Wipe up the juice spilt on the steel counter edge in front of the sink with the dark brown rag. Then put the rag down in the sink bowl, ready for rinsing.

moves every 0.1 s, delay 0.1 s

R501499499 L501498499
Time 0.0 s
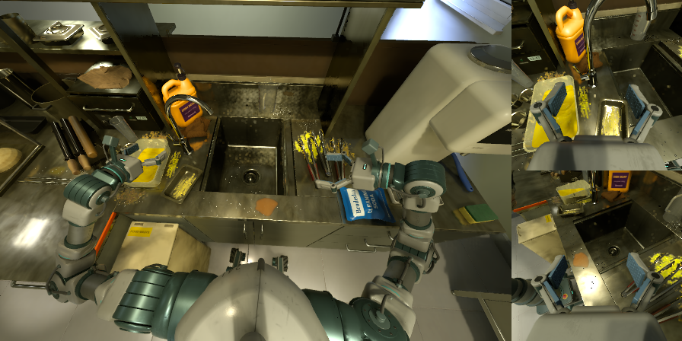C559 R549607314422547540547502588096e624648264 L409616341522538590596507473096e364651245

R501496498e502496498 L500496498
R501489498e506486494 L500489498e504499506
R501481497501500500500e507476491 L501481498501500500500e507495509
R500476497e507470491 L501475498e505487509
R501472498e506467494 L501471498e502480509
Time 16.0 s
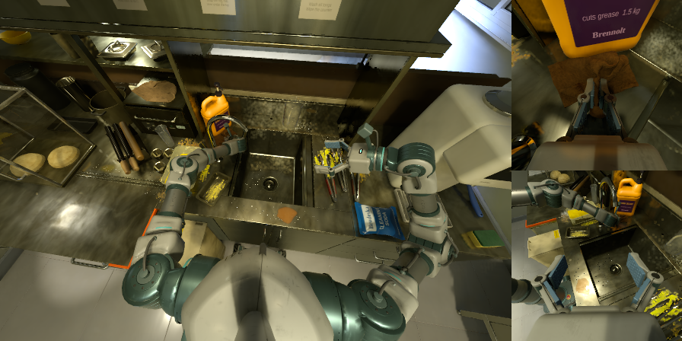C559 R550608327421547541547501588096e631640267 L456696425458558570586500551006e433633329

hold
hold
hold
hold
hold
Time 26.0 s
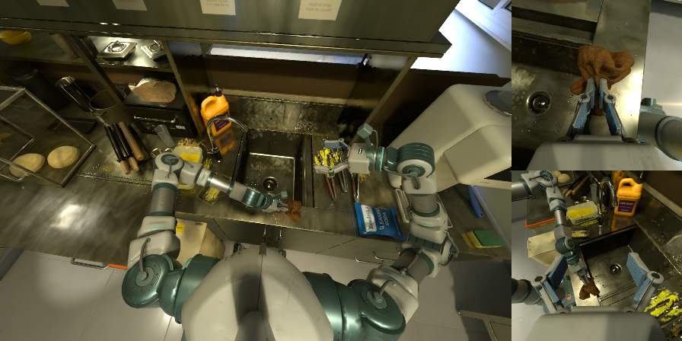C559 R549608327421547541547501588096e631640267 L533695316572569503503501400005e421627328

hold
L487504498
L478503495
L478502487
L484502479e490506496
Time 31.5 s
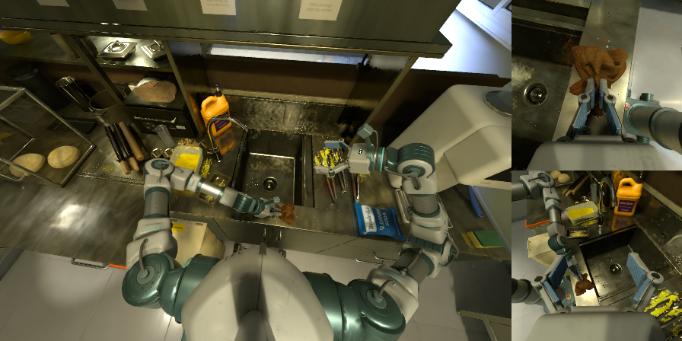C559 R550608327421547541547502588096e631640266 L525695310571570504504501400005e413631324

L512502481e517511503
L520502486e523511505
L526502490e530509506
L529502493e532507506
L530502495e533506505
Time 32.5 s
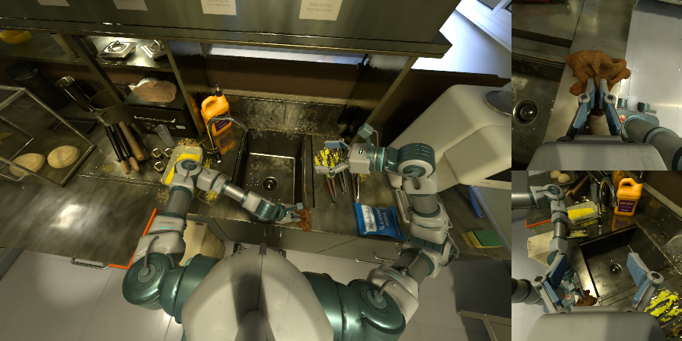C559 R550608327422547541547501588096e631640266 L547695304571571503504500400005e436637328

L496502520
L487502517e489488502
L478502512e483490500
L472502508e477493498
L469502505e474492497
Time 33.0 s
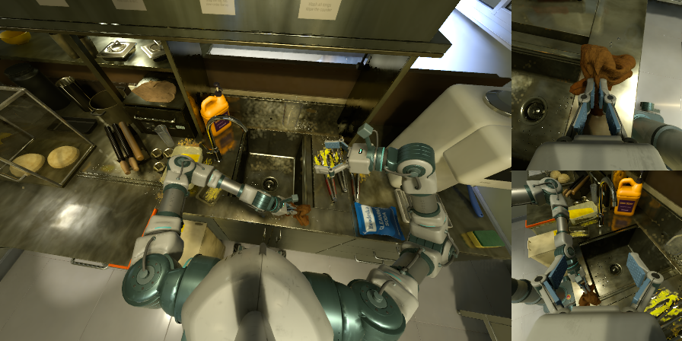C559 R550608327421547541547502588096e630640266 L541695313571570503504500400005e430632329

L468502503e474492496
L470502501e476494495
L473502498e479495495
L479502491
L485502483
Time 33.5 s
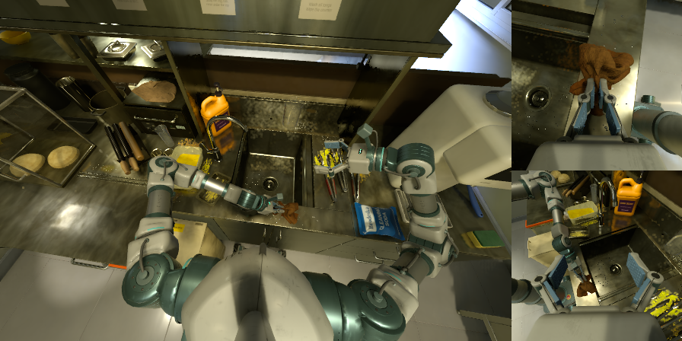C559 R550608327421547541547502588096e631640266 L527695313571570503504501400005e416629326

L494502476
L501502473
L511502477e516513503
L519502483e525509506
L526502488
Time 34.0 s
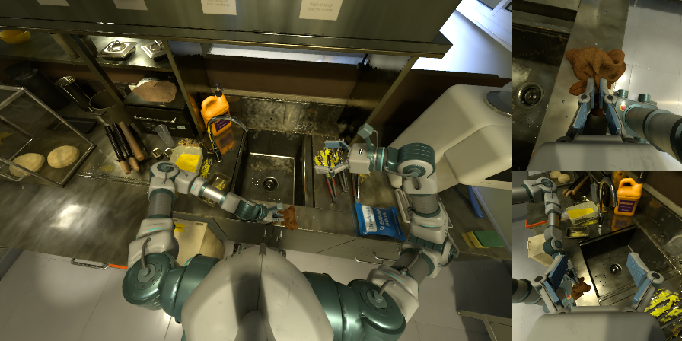C559 R550608327422547541547501588096e631639266 L529695303571570504504501400005e416635324

L529502492
L529502495
L529502498e531503504
L525502503e526498504
L520502510e519494504
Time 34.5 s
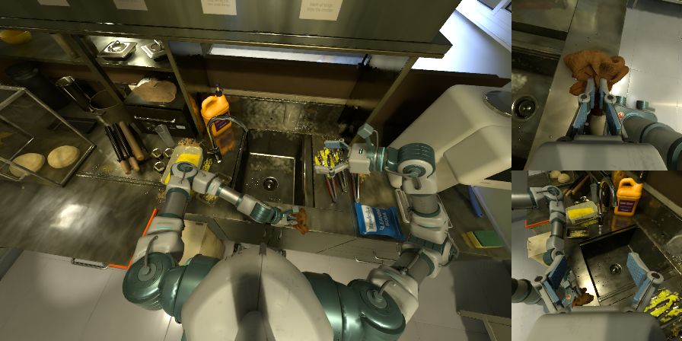C559 R550608327422547541547501588096e631640266 L542695301571571503504501400005e431639327

L513502520e511490504
L506502528e504486504
L496502527e496486503
L487502521e489488502
L479502515e483491500
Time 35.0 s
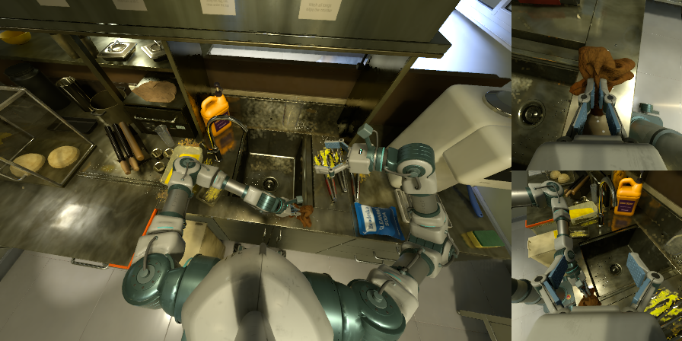C559 R550608327421547541547502588096e631640266 L546696312571570503503500400005e435634329

L473502510e477491499
L468502506e474492497
L468502503e474493496
L470502500e476494495
L473502495e479495495
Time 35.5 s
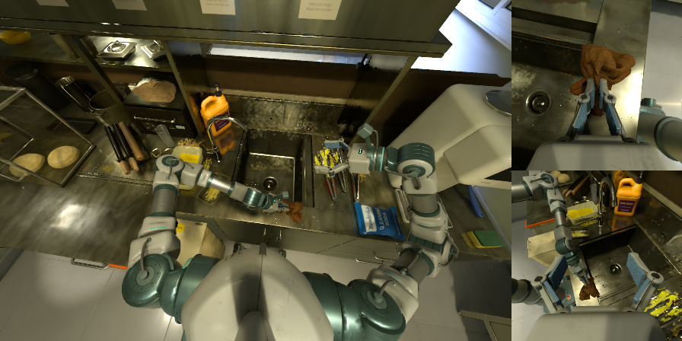C559 R549608327421547541547502588096e631639266 L532695316571570503504501400005e421630327

L479502487e483501495
L485502480
L494502480
L503502485
L513502489
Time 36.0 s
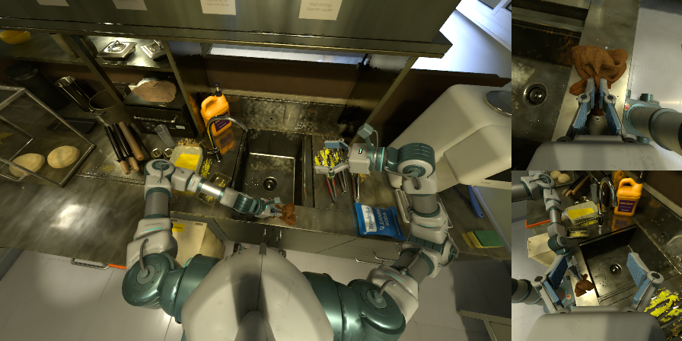C559 R550608327421547541547501588096e631640266 L526695309571570504504501400005e413632324

L518502491
L513502494
L506502497
hold
hold
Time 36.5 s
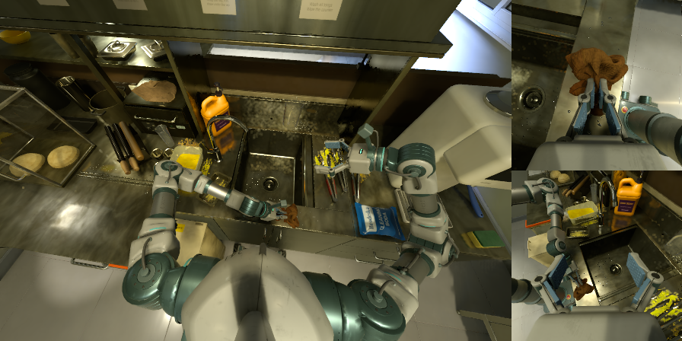C559 R550608327421547541547502588096e631640266 L531695307571571503504501400005e419635325

L500496501
L499488505499499501500e502484504
L499474511499498501500e501471506
L498465517500497502500e500463506
L496465526500495502500e498461504
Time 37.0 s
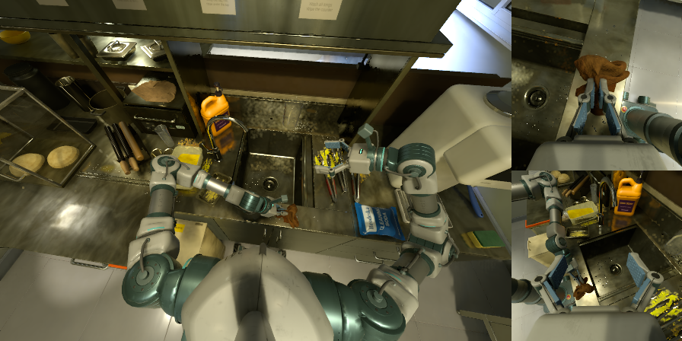C559 R550608327421547541547502588096e631640266 L531688310570572504506500400005e419629326

L495471535500493503500
L495480542500492503500
L496488546500491502500e500481500
L496492546499490502500e503485500
Re499502501 L495494541499491502500e504488501
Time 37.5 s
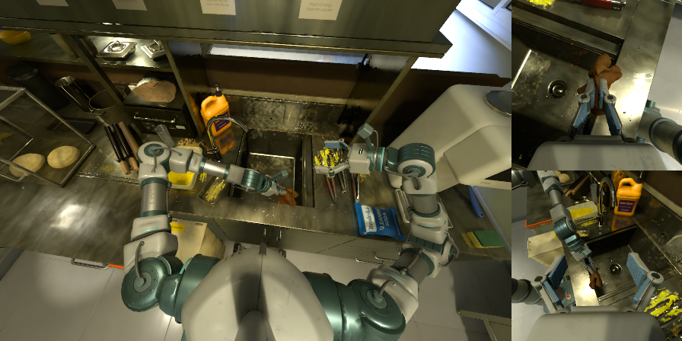C559 R550608327421547541547502588096e631640266 L529678332565575513520500402005e418613327

L496495531500493502500
L497497519500496501500
L498495509501498500500
L498499501
hold
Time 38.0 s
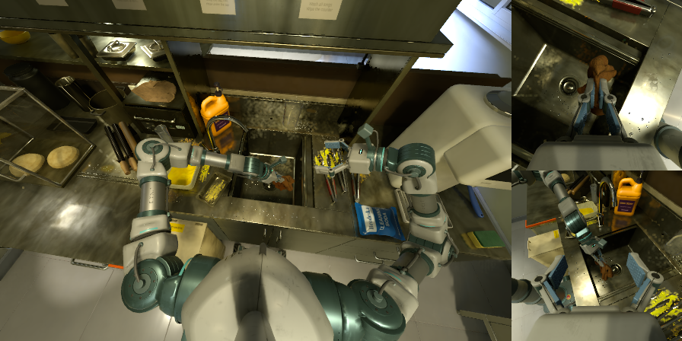C559 R550608326421547540547502588096e631640266 L528676344562577518529500404005e419609327

hold
hold
hold
hold
hold
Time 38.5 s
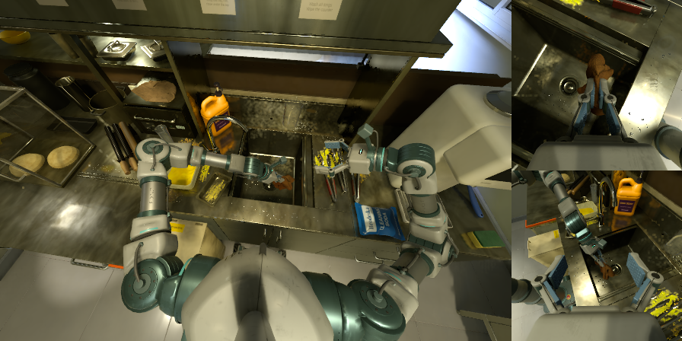C559 R550608326421547541547502588096e631640266 L528676344562577519529500404005e419609327

hold
hold
hold
hold
hold
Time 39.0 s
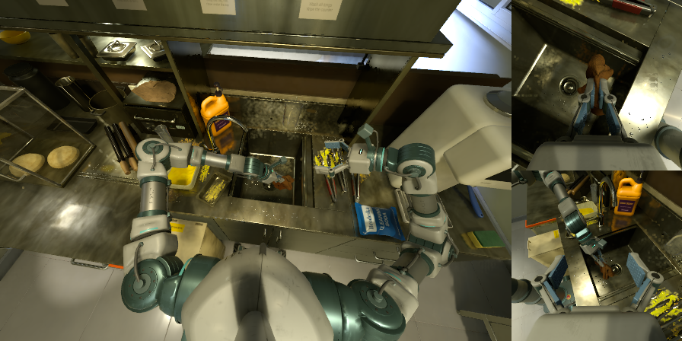C559 R550608326421547541547502588096e631640266 L528676344562577519529500404005e419609328

hold
hold
hold
hold
hold
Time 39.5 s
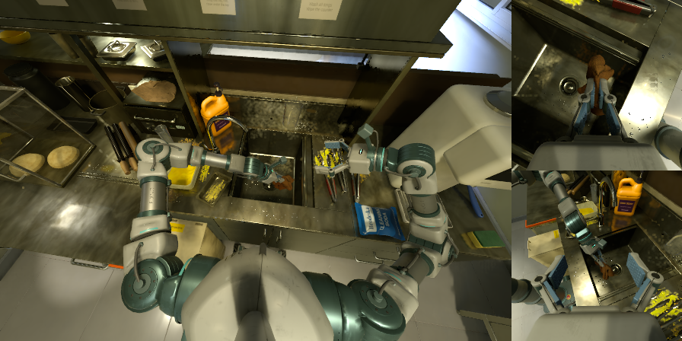C559 R550608326421547541547502588096e631640266 L528676344562577519529500404005e419609328

hold
hold
hold
hold
hold
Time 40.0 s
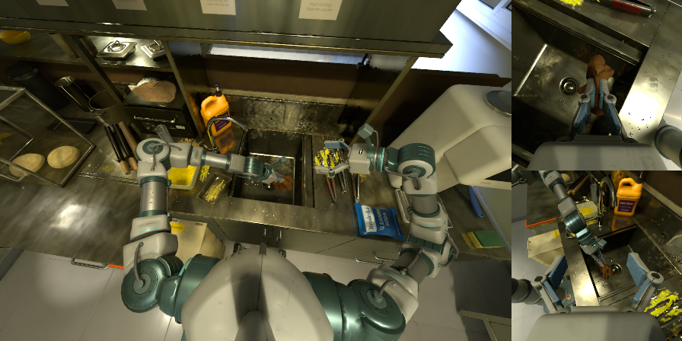C559 R550608326421547541547502588096e631640266 L528676344562577519529500404005e419609328

hold
hold
hold
hold
hold
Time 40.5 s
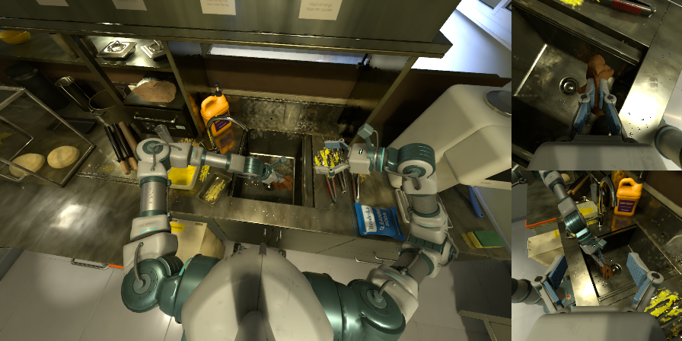C559 R550608326421547541547502588096e631640266 L528676344562577519529500404005e419609328

hold
hold
hold
hold
L497499490500501499500
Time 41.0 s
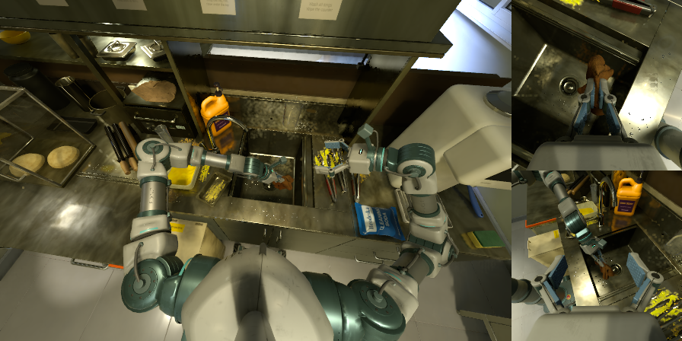C559 R550608326421547541547502588096e631640266 L528676344562577519529500404005e419609328

L495500480500504499500
L493501466501507498500
L491502453501510497500e486508496
L489503446501511496500e485510495
L490505446500511496500e488516495
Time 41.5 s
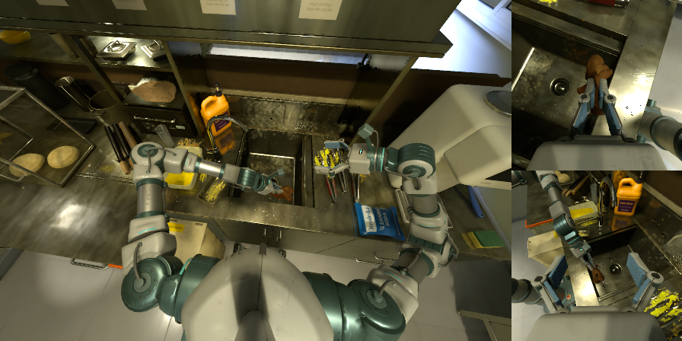C559 R550608326421547541547502588096e631640266 L525677331565575513520500402005e414612326

L498515452500510497500e497523499
L506525462500509497500
L512531478
L515531493
L512525498
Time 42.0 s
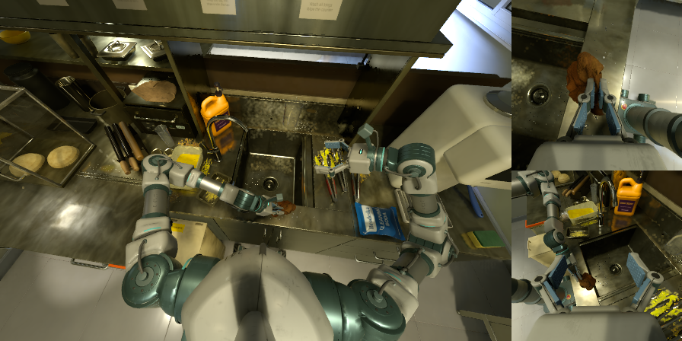C559 R550608327421547541547502588096e631640266 L527689309571571503504500400005e414626325

L506517499
L498509499e501503500
L493504498e497499499
L494503496
L497503495
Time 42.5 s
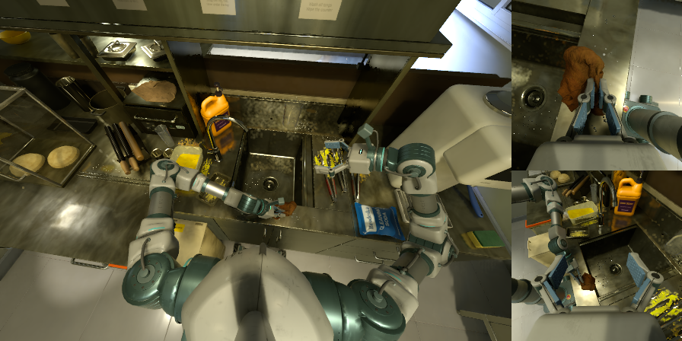C559 R550608327421547541547501588096e631640266 L529695309571570503504500400005e416633325

L502503495
L506502494
L511502494
L514503495
L514503498
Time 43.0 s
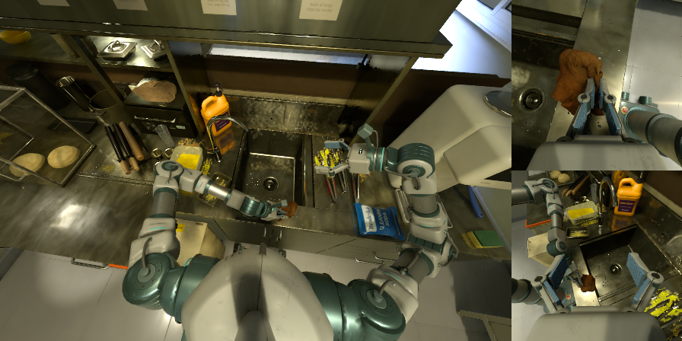C559 R550608327422547541547501588096e631640266 L532695307571570503504501400005e420636325

L514502501
L512502507
L508502512e510492504
L501502513e504491503
L494502513e496491502
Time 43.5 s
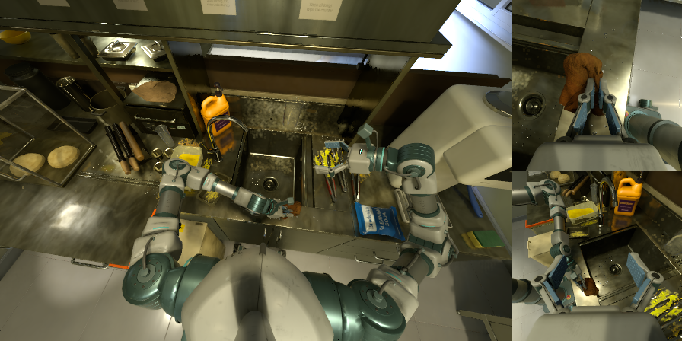C559 R550608327421547541547501588096e631640266 L538695310571570503504500400005e426635327

L485503511e488493499
L478503509e482490498
L473503507e478491496
L470503506e476490495
L470503503e476491494
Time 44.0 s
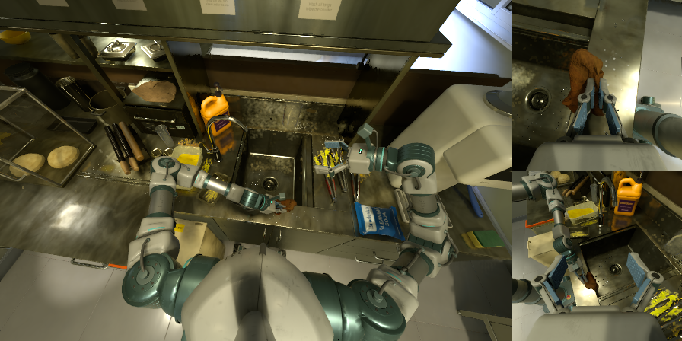C559 R550608327421547541547502588096e630640266 L529695315571570503504500400005e418630326

L473503498e479495493
L479503491e483501493
L485503484
L493503476
L501503472
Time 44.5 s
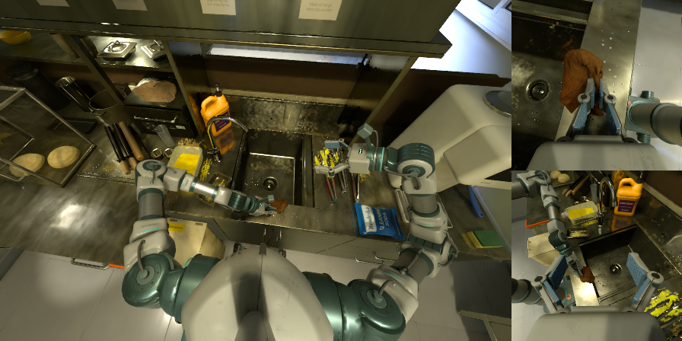C559 R550608327421547541547502588096e631640266 L519695311571570503504501400005e407630322

L510502477
L518503483e523512507
L525503488
L528502492
L529502496
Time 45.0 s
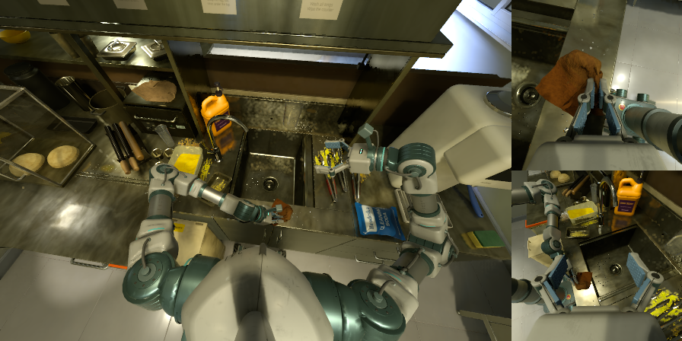C559 R550607327422547541547501588096e631640266 L528695302571570503504501400005e415637323

L528502499
L525502504e526499506
L520502512e520493506
L513502522e512488506
L506502529e504485505
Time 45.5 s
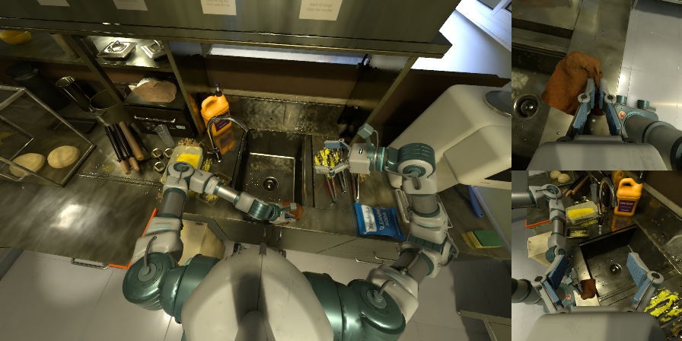C559 R550608327422547541547501588096e631640266 L541695305571570503504500400005e428639327

L496502529e496484503
L488502522
L489502513
hold
hold
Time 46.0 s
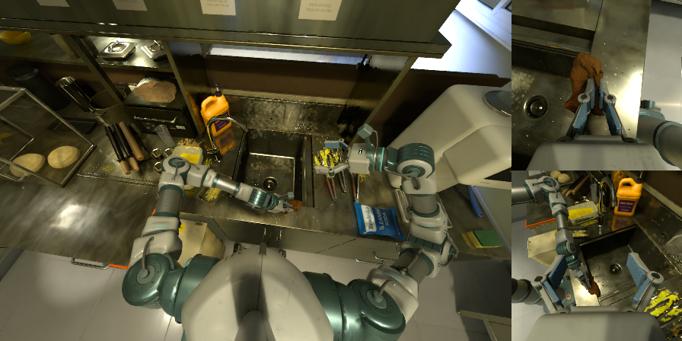C559 R550608327421547541547501588096e631640266 L539696315571570503504500400005e426632328

hold
hold
L487502503
L475502506
L469502506e476489496
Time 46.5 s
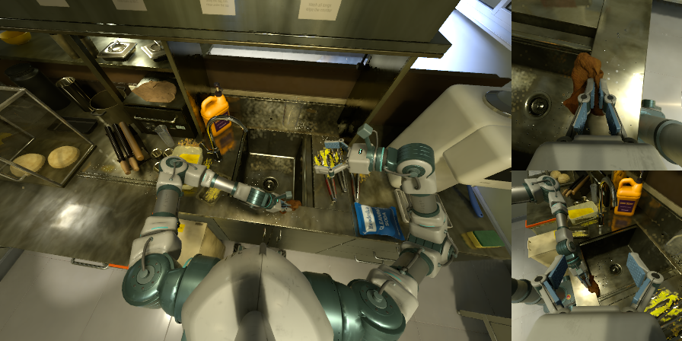C559 R550608327421547541547502588096e630640266 L536695316571570503504500400005e424632328

L468502503
L470502499
L473502495
L478502486
L484502478
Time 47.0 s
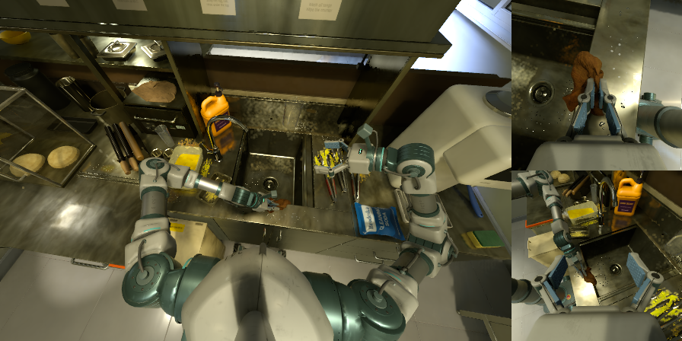C559 R550608327421547541547502588096e631640266 L522695316571570503504501400005e410629324

L494502478e497509497
L503502482
L512502487
L519502490
L525502492
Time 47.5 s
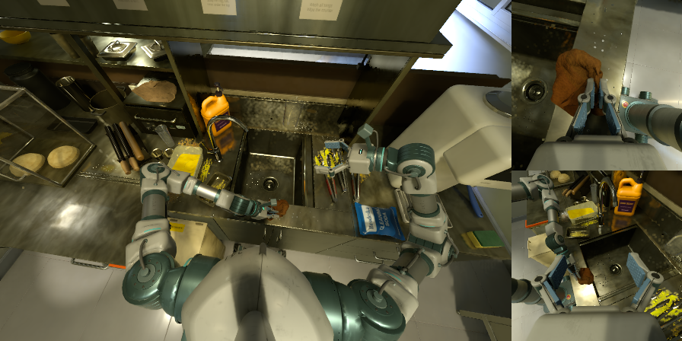C559 R550608327422547541547501588096e631640266 L523695307571570503504501400005e409634322

L529502494e532508509
L529502495e532505509
L528502497
L524502499
L519502503
